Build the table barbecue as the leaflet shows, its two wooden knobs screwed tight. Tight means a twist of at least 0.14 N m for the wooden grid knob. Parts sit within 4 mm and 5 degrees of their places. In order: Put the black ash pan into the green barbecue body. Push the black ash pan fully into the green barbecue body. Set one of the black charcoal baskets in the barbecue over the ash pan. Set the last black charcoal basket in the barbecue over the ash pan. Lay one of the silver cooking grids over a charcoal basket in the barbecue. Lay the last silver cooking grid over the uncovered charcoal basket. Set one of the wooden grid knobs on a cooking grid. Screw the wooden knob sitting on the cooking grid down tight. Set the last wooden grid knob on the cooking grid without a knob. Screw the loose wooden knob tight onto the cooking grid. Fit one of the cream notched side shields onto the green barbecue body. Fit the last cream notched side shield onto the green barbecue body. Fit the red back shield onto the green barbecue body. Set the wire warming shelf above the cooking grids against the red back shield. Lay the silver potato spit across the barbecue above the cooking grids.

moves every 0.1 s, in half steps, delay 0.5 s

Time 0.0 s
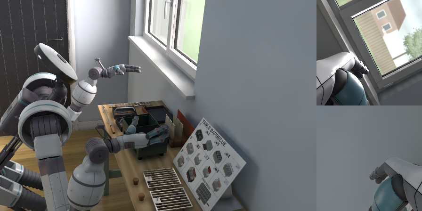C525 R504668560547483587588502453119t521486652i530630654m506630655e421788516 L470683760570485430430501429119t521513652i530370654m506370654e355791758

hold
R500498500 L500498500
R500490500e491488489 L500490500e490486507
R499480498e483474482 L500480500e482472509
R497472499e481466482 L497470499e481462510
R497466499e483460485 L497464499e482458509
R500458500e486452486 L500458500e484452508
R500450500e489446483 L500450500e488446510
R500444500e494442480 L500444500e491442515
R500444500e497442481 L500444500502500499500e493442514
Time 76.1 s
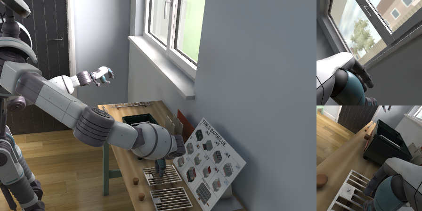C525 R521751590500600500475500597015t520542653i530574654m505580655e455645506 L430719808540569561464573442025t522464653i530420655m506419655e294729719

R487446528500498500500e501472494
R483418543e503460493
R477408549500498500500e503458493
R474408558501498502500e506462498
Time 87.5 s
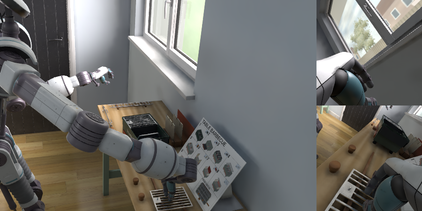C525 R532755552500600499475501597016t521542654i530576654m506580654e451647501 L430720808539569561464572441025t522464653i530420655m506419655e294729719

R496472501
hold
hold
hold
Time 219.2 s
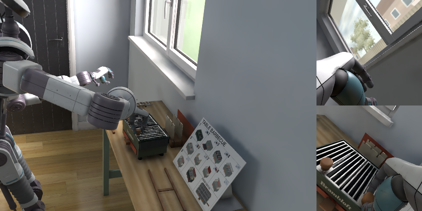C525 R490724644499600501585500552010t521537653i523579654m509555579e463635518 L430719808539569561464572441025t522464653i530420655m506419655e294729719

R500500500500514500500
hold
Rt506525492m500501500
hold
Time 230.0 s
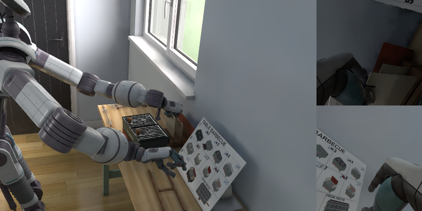C525 R538719551570570486568428485024t521527653i522589655m508554593e435636481 L537719681497575566402512481000t522452652i530434654m506434653e413685699

L456438433499568503500e468492571
L443456432499568503500e464494572
L430480431499568503500e460500570
L427496429499568503500e460498567
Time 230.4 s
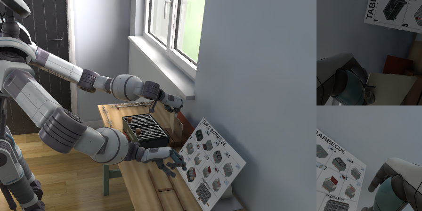C525 R538719551570570486568428485024t521527653i522589655m508554593e435636481 L538705673513575565401511507000t522452652i530434654m506434653e412682707

L430510426499566503500
L436520425499562503500
L445526428499554503500
L456528438499542503500
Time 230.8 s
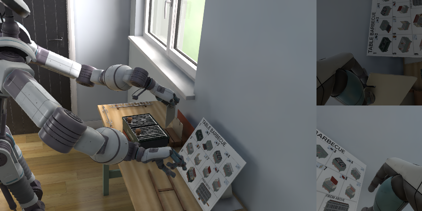C525 R538719551570570486568428485024t521527653i522589655m508554593e435636481 L531691659541574553415510552000t522452652i530434654m506434653e406680721

L467528450499530503500
L477522462499522503500
L488512479
L496504493
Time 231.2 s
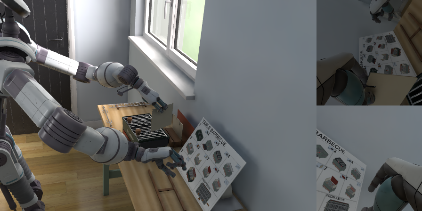C525 R538719551570570486568428485024t521527653i522589655m508554593e435636481 L517692643560574530447509584000t522452652i530434654m506434653e399680732

hold
hold
hold
L500504500
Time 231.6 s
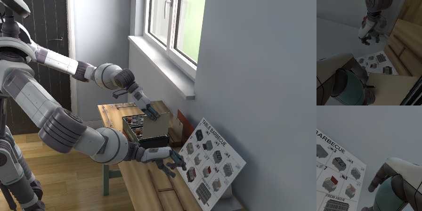C525 R538719551570570486568428485024t521527653i522589655m508554593e435636481 L510698631565575516468508594000t522452652i530434654m506434653e398679734

L500508500501500497500
L497512499i499514494m500507496
L497512499
L498512501
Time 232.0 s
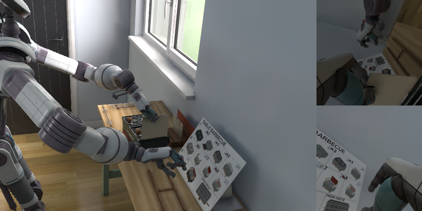C525 R538719551570570486568428485024t521527653i522589655m508554593e435636481 L509698630565575515469508595000t522452652i530434654m506434653e398679734

L498510504
L498510504
L499510503
L500510500
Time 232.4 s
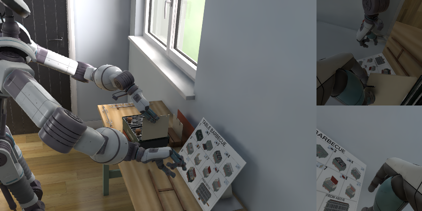C525 R538719551570570486568428485024t521527653i522589655m508554593e435636481 L509700630565574515469508595000t522452652i530434654m506434653e397681734

L500510500
L501510497
L499512498
L499512498
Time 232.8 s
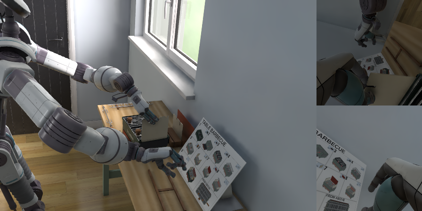C525 R538719551570570486568428485024t521527653i522589655m508554593e435636481 L509702631565574515469508595000t522452652i530434654m506434653e396682734

L500512500
L500510500
L500510500
L500510500
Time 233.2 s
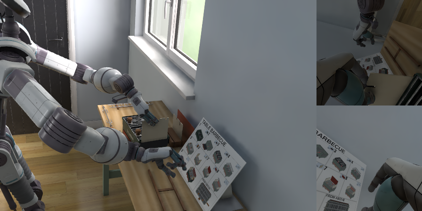C525 R538719551570570486568428485024t521527653i522589655m508554593e435636481 L509704631565574515469508595000t522452652i530434654m506434653e396683734

L500510500
L500510500
L500510500
L498510501
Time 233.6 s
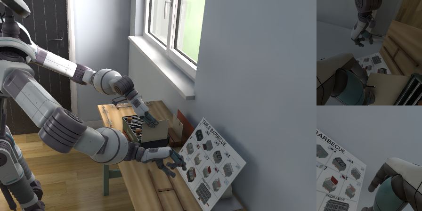C525 R538719551570570486568428485024t521527653i522589655m508554593e435636481 L509707631565574515469508595000t522452652i530434654m506434653e395684734

L498510501
L500512500
L499512498
hold
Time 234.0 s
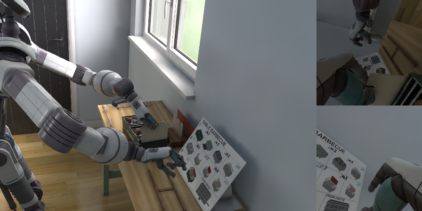C525 R538719551570570486568428485024t521527653i522589655m508554593e435636481 L509710631565574515469508595000t522452652i530434654m506434653e394685733

hold
hold
L500504500t501489496i499508497m500504498
L500502500t500499500i500501500m500501500
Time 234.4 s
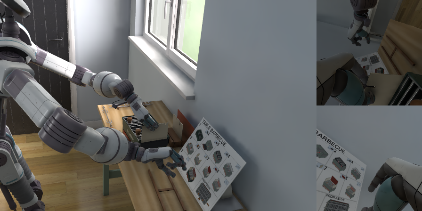C525 R538719551570570486568428485024t521527653i522589655m508554593e435636481 L509712631565574515469508595000t522452652i530434654m506434653e394686733

Lt500501500i500499500m500499500
hold
Lt501500500i500499500m500499500
Lt501500500i500499500m500499500
Lt501504500i500495500m500495500
Lt500509500i500490500m500491500
Lt500508500i500492500m500492501
